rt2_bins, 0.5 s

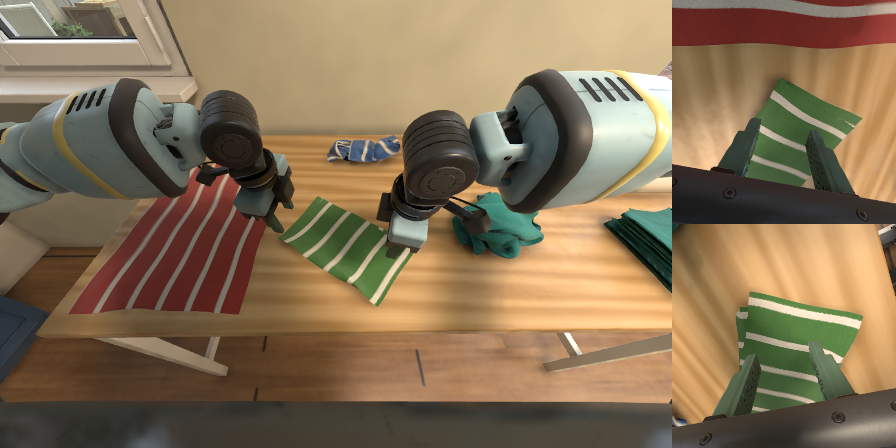R 460 -111 905, 19 -1 -98, -95 25 -18, 51. L 520 111 905, 19 -10 -98, 95 -24 21, 48. Base. Head 0 50. Camera 209 0 1250, 64 0 -77, 0 -100 0

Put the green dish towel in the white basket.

0 164 127 132 144 146 190 136 109 118 131 121 152 184 143 128 128 128 128 128
